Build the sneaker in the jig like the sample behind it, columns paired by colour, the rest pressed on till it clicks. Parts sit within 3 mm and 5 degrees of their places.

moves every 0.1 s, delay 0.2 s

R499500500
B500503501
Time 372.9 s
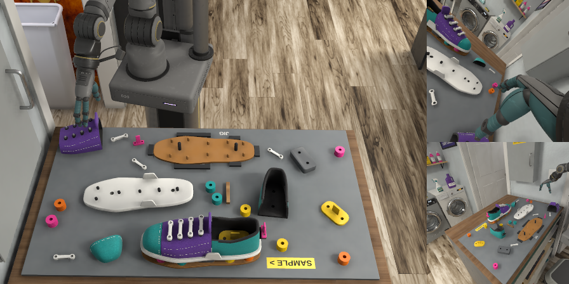C549 R421736479500600500477500403080t513490603i518589604m503590605e447674579

B499510503
B499520506
B498530509
B497540512
B496549515
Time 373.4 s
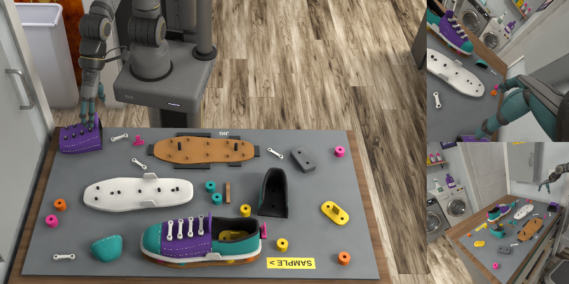C549 R427736478500600500478500403080t513490603i518589604m503590605e450674578

B495557517
B495563519
B494568520
B494572522
B493574522
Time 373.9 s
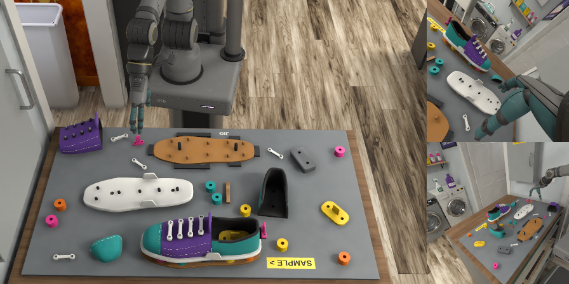C549 R461736473500600500483500401080t513490603i518589604m503590605e476674574

B494574522
B494572522
B494570522
R499500499 B494566520
B495560518
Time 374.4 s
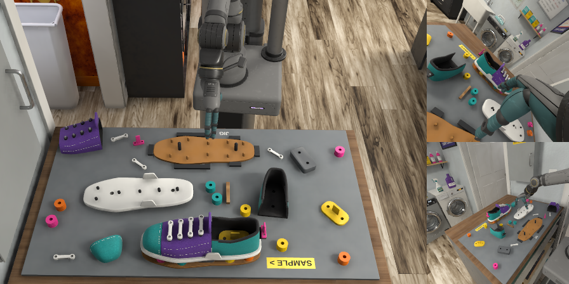C549 R506736469500600500491500400080t513490603i518589604m503590605e514674571

B496553516
B497544514
B497535511
B498525507
B499516504
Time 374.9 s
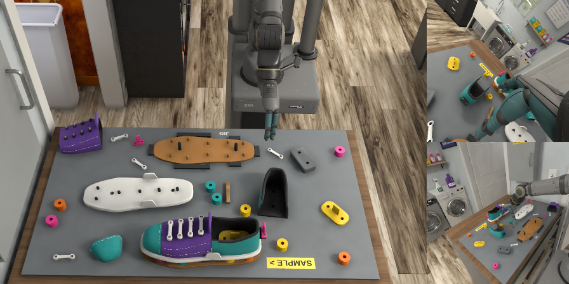C549 R541736468499600500497500400080t513490603i518589604m503590605e543674571

hold
hold
hold
hold
hold
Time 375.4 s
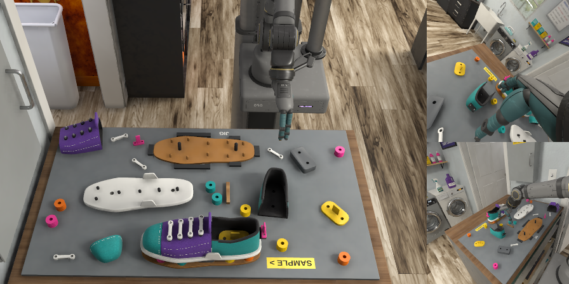C549 R547736468500600500498500400080t513490603i518589604m503590605e551674571

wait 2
R499501499
R499506499e500506500
R500515500e500515500
R500524500e500523500
R500531500e500527499
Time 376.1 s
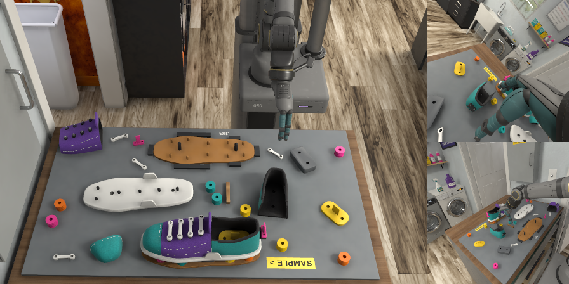C549 R547737468500600500498500400080t513490603i518589604m503590605e551675571

R499532499e500527499
R499531499e500527499
R499527499e500527500
R500526500e500527501
R500525500e500527501
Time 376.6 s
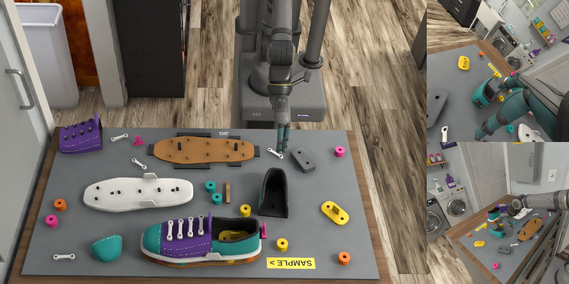C549 R547749468500600500498500400080t513490603i518589604m503590605e551685571

R500522500e500527501
R499514499e500521501
hold
hold
hold
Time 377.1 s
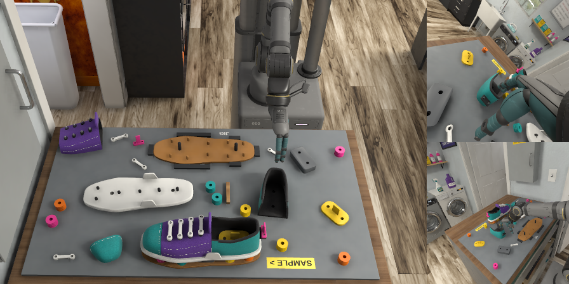C549 R547758468500600500498500400080t513490603i518589604m503590605e551696571

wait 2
R500499490499500500500t500504501i500497501m500496500
R500498478498500500500t500509501i500491501m500491500
R500500463497500500500t500511501i500489501m500488500
R499503452497499500500t500513500i500488500m500488500
R499505444496499500500t500511500i500490500m500488500
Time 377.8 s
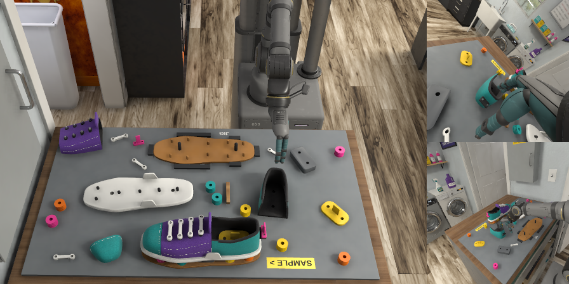C549 R547758466500600499498499400080t513493604i518586605m503586605e551697569

R499506440495499500500t500511500i500489500m500488500
R499507438494500500500t500506500i500496500m500497500
R500508438494499500500t500502500m500499500
R499509437494499500500i500499500m500499500
R499511438494499500500t500508499i500494499m500496499
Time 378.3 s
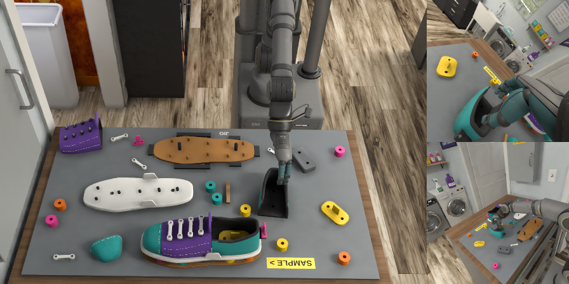C549 R547759443500600494499494400046t513510605i518569606m503569605e550700549

R499513439494500500500t500501500i500498500m500498500
R499515442494500500500t500504500i500498500m500498500
R500521451t500498500i500501500
R499527462496500499500t500499500
R499529474
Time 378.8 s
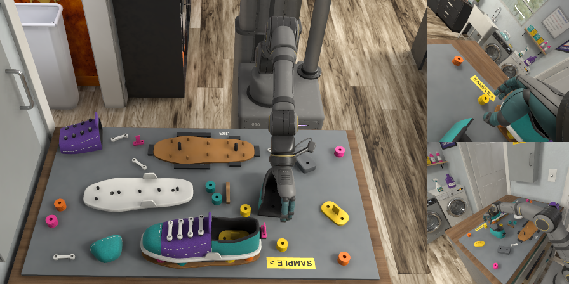C549 R547764418500599487500487401041t513513604i518567605m503567605e549712527

R499525484
R499516491498500500500
hold
hold
hold
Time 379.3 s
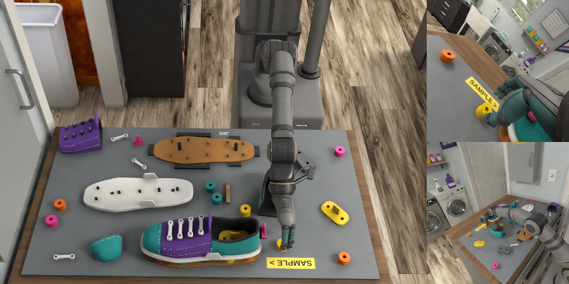C549 R547774406500599483500483401042t513512604i518567605m504567605e549722517

R500500501
hold
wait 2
R499506500500499500500
R498513501
R498517501
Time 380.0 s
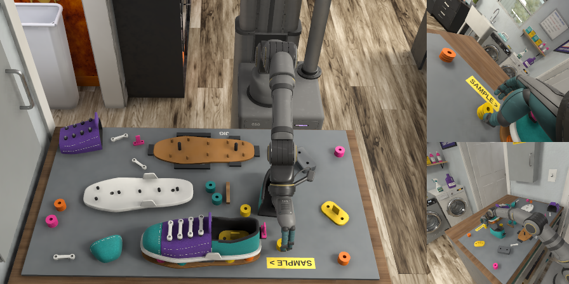C549 R547775406500598483500483402042t513512604i518567605m504567605e549722517

R498516501t500503500i500497500m500497500
R499510501t500505500i500495500m500495500
Rm500495500
R500501500t500504500i500496500m500495500
R500500500t500504500i500496500m500495500
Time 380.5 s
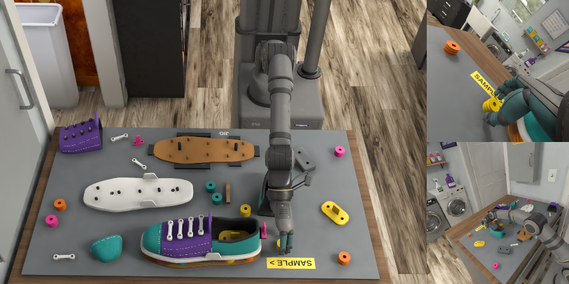C549 R546781406500598482500482402038t513514604i518565605m504564605e548723517

Rt500504500i500496500m500495500
Rt500504500i500496500m500495500
Rt500504500i500496500m500495500
Rt500504500i500496500m500495500
Rt500499500i500496500m500501500
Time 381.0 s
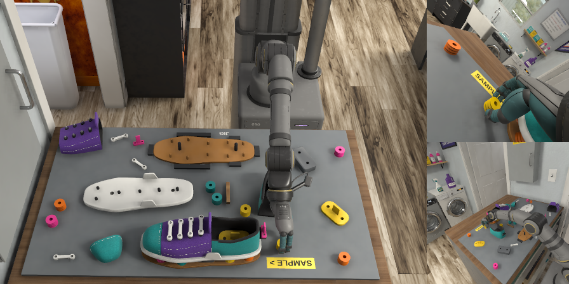C549 R546781406500598483500483402025t513520604i518558605m504557605e548723517

Ri500495500m500501500
Rt500506499i500498500m500497499
Rt501515496i500495498m500494498
hold
R500498500t501515496i500493497m500495498
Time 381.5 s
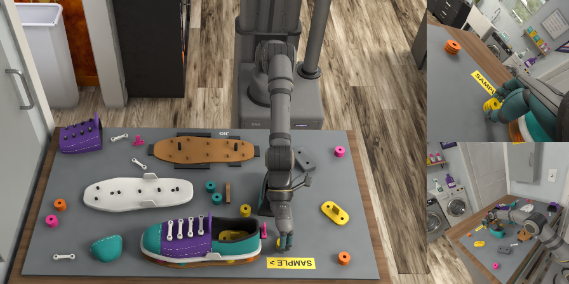C549 R546781406500598483500483402023t513519605i518554606m503556606e548723517

R499489501m500494498
R499476502
R497460506i499493498
R494449512
R488454524
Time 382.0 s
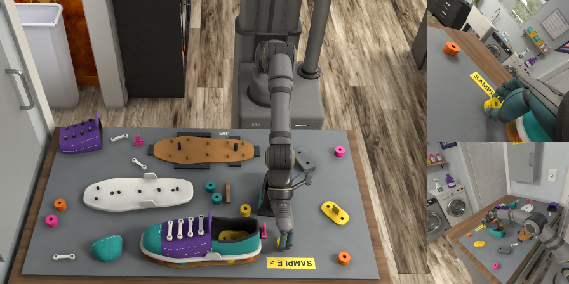C549 R546779406500598483500483402019t513522604i518554605m503555605e548722517

R482467537
R476483552
R472494563t501515496
R468500570t501517495i500491497m501493497
R467503573501501500500t501519494i500490497m501492497
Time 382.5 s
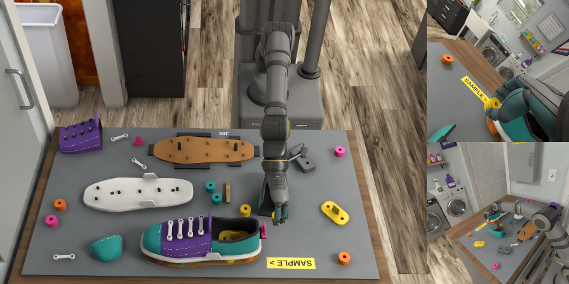C549 R541763417500598482500482402019t513522604i518554605m503555605e546711529

R467507573i499489497
R467511572t501519494
R467516571i499490497
R468519570
R469521568
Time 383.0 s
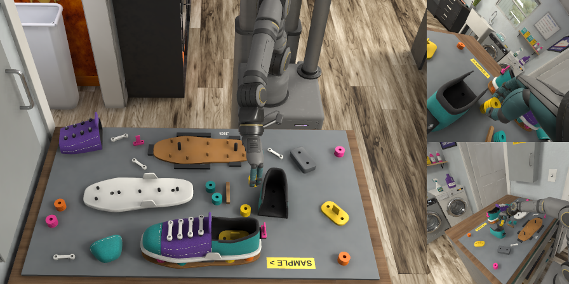C549 R528764447500598482500482402019t513523604i518554605m503555605e545699553

R472521563
R476518551
R483515538
R489509521
R495505510
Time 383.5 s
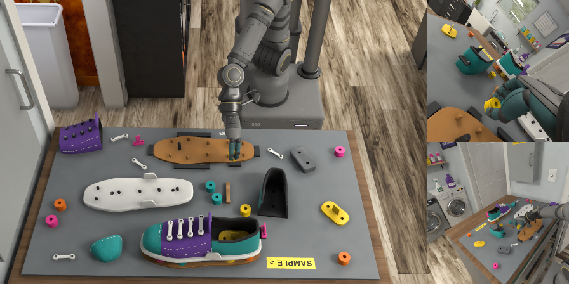C549 R516772474500598482500482402019t513523604i518554605m503555605e551697568

hold
hold
hold
hold
hold
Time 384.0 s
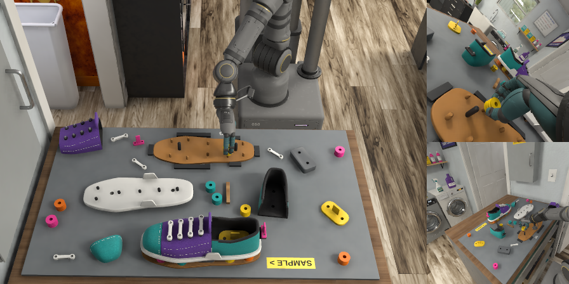C549 R514774480500598483500483402019t513523604i518554605m503555605e552697570

R499500499
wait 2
R500502498502501502500
R501504497503501503500
R501508497503501503500
R501512498
R500513500
R500512500t500515496i500492498m500494498
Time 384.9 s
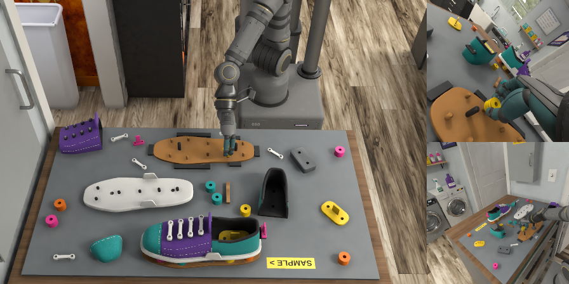C549 R514775479497599485499485401019t513523604i518554605m503555605e552697569

Rt500505499i500497499m500498499
Rt500499500i500501500m500501500
Rt500499500i500502500
Rt500499500i500502500m500502500
Rt500498500i500502500m500503500
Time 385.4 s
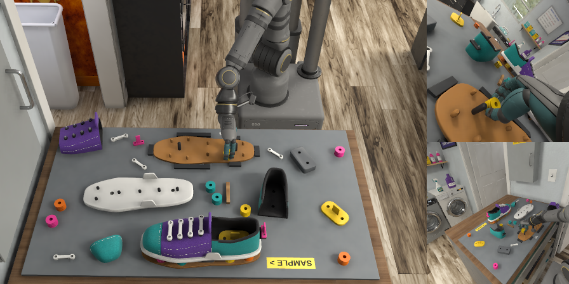C549 R514779479497599486499486401021t513521605i518554605m503555605e551697568

Rt500495500i500506500m500506500
Rt499494500i500506500m500506500
Rt499496500
Ri500503500
hold
